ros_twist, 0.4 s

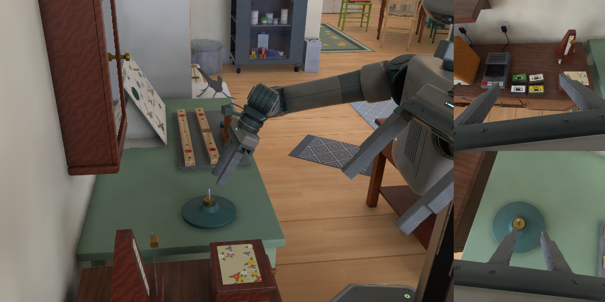R 614 -52 102, 45 12 -89, 26 -97 0, 50. L 360 499 408, 65 20 -73, 31 -95 2, 128. Base. Camera 555 1034 743, 3 -89 -46, -100 -4 1

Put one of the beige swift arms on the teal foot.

right_twist: {linear: {x: 0.005, y: -0.148, z: 0.043}, angular: {x: -0.04, y: 0.08, z: -0.71}}
right_gripper: {position: 0.050}
left_twist: {linear: {x: 0.000, y: 0.000, z: 0.000}, angular: {x: 0.00, y: 0.00, z: 0.00}}
left_gripper: {position: 0.128}
cmd_vel: {linear: {x: 0.000, y: 0.000}, angular: {z: 0.000}}
